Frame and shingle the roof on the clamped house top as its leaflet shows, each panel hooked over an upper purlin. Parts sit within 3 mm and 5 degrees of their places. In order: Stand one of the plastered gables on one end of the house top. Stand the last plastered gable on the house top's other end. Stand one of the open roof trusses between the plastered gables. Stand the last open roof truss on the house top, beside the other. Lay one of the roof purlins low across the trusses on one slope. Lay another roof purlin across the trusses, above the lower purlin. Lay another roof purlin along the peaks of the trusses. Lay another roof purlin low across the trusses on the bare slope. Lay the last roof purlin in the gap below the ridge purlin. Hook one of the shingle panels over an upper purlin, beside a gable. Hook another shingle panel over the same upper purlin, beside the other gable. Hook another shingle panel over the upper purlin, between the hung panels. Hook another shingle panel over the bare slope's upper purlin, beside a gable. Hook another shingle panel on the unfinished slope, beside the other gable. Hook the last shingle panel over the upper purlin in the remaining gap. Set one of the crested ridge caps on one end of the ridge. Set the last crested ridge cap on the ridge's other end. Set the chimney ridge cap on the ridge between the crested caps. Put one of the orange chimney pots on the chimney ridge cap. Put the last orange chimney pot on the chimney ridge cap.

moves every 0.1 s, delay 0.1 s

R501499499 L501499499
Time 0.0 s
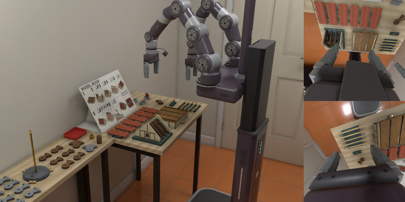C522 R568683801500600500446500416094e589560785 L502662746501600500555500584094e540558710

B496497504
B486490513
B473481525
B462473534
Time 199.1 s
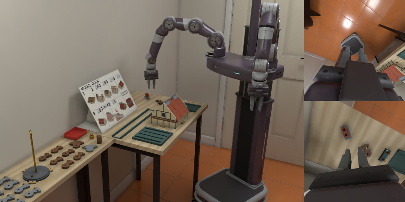C522 R500716841500598520599496516023e532598821 L634677656501600504401501515029e646559685

R483521536500491504500
R489517525501493503500
R494510514
R498504505
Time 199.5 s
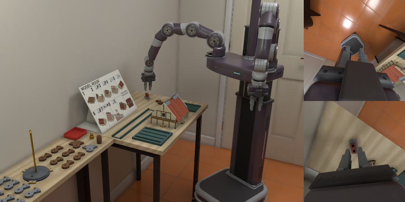C522 R494723852496598520597499526023e532607829 L634677656502600504401501515029e646559685

hold
R501499500500500501500
hold
R501499500500500501510
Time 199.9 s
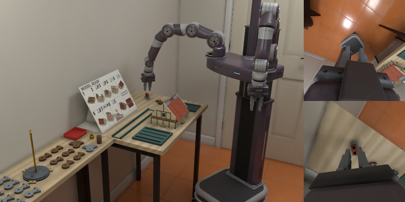C522 R494723852495598520597500526023e532608829 L634678656502600504401501515029e646559685

hold
R501499500500500500500
hold
hold
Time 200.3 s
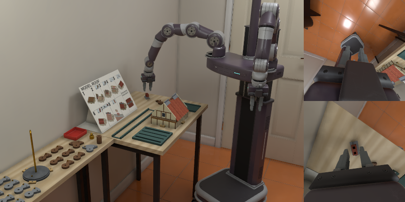C522 R494723852494598520597500526033e532608829 L634678656502600504401501515029e646559685

R501505499
R501515498500499500500
R501519498
R500515499
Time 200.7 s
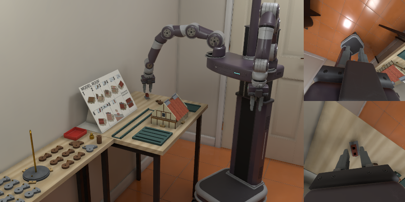C522 R494729851495598520596500526033e531613829 L634678656502600504401501515029e646559685

R500510499
R501508500
R502505500
hold
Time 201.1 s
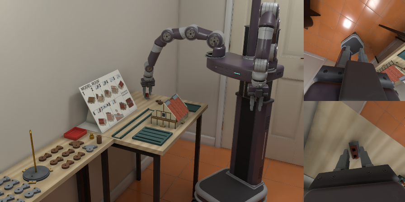C522 R494733851495598520596500526033e531617829 L634677656502600504401501515029e646559685

hold
R501498500500500500479
hold
R501499500
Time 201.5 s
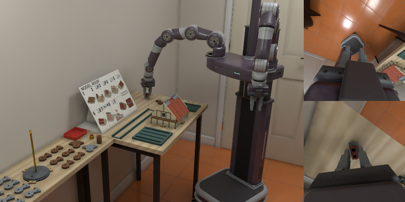C522 R494733851495598520596500526017e531617829 L634678656502600504401501515029e646559685

hold
hold
R501497500
R501494500
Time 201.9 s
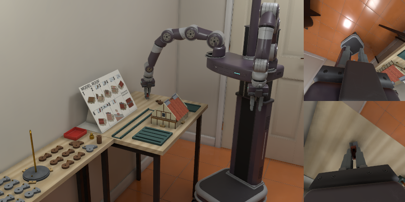C522 R494733851495598520596500526014e531617829 L634678656502600504401501515029e646559685

R503485495500501500500
R506475488499502499500
R510468476499505499500
R514465465499508498500
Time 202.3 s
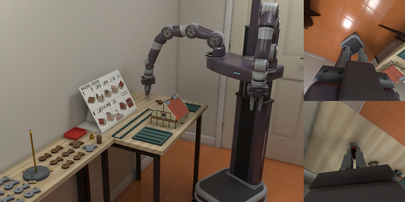C522 R495724846496598520597500523014e531607825 L634677656502600504401501515029e646559685

R518466456498510498500
R520468453498510498500
R521469451499511498500
R521471451499511498500
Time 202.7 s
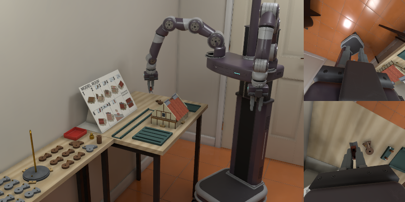C522 R503711828500598519600498509014e533592813 L634678656502600504401501515029e646559685

R521472451499511498500
R521473451500511498500
R522473450500511499500
R522474450500511499500
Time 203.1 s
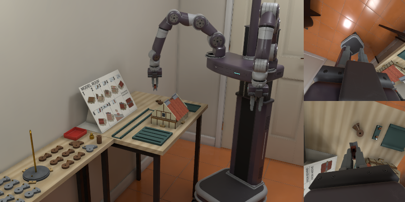C522 R511699807504598519600497493014e538580799 L634678656502600504401501515029e646559685

R522475451500511499500
R522476450501511499500
R523478449501512500500
R523480449501512500500
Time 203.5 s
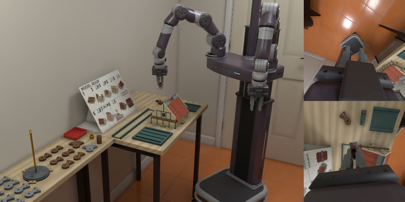C522 R520689787506598521597498478014e546571785 L634678656502600504401501515029e646559685

R523484448500512500500
R522490447500512500500
R521501451500511500500
R519513457500509500500
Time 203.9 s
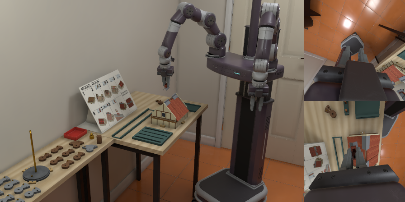C522 R528686766508597521592500462014e553570772 L634678655502600504401501515029e646559685

R514520468499507500500
R509520480498505501500
R504514490
R502506497499501500500
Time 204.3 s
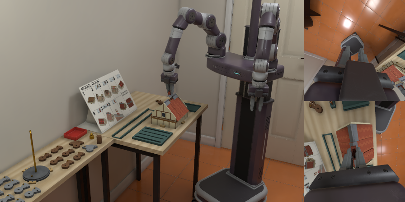C522 R532693756509597520589501455014e553576764 L634678655501600504401501516029e646559685

hold
hold
hold
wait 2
R500500502
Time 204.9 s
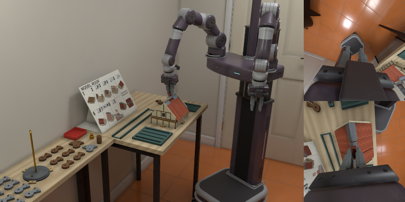C522 R532694755509598520589501455014e553576764 L634678655501600504401501515029e646559685

hold
hold
hold
R500501501498500501500
R500503501496500502500
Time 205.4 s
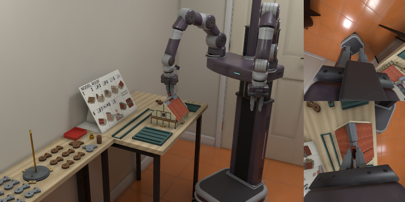C522 R532694756509598519589501455014e553576764 L634678655501600504401501515029e646559685

R500504502494500503500
R501505502494500503500
R501505501496500502500
R501505501
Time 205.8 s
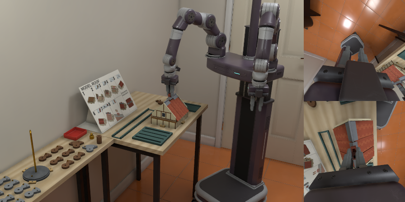C522 R532696756505599512589500455014e552576766 L634678656501600504401501515029e646559685

R501504502
R501502502500500499500
R501502501502500498500
R500503500505500498500
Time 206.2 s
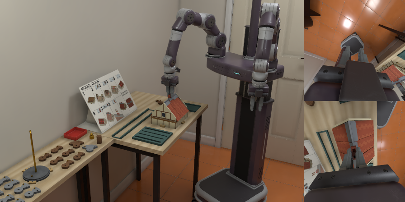C522 R532698756507599513589500455014e551577766 L634678655501600504401501515029e646559685

R500503499505500498500
R500503499504500498500
R500503500
R500502501501500500500
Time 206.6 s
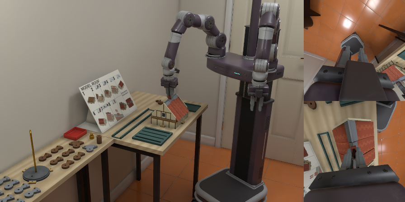C522 R532699756509598519589500455014e551580763 L634678655501600504401501515029e646559685

hold
hold
hold
hold
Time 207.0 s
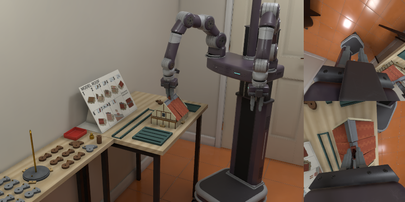C522 R532700756509598519589500455014e551581763 L634678655501600504401501515029e646559685

R501500501500500500520
hold
hold
hold
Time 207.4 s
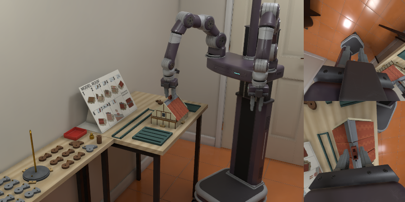C522 R532700756509598519589500455034e551581763 L634678655501600504401501515029e646559685

R500498501
R500497501
R501491502
R501482504500500499500
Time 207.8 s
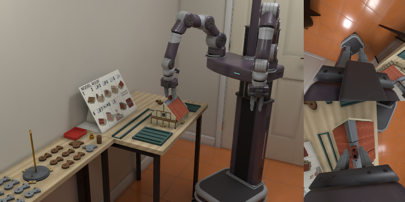C522 R532698756509598519589500455034e551579763 L634678655501600504401501515029e646559685

R502475513499500499500
R504473525498500498500
R505477531498500497500
R504484529499500497500
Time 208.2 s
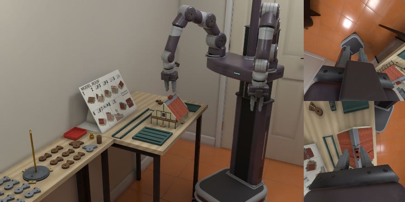C522 R533688764512598517589497455034e553570771 L634678655501600504401501515029e646559685

R503491521
R502496510
hold
hold
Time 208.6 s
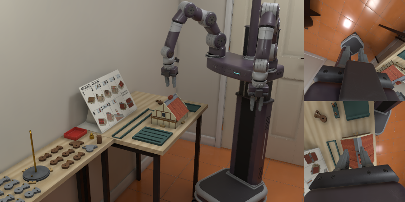C522 R534686769513598516589496455034e554568775 L634678655501600504401501515029e646559685

hold
B498503500
B494513500
B488527500
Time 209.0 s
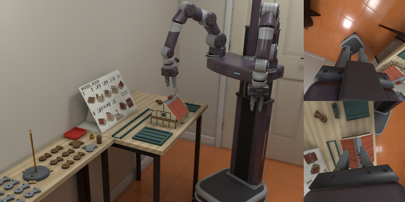C522 R535687769514598516589495455034e556568774 L635677655502600504401501515029e648559685

B482539500
B477548500
B474554500
B474555500
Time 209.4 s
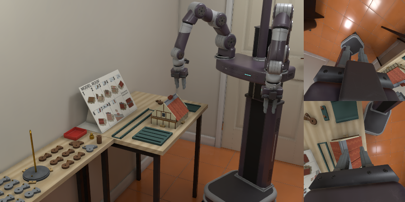C522 R555686759513598517589496455034e575567765 L655678645501600504401501515029e667559675

B477550500
B481542500
B485531500
B492516500
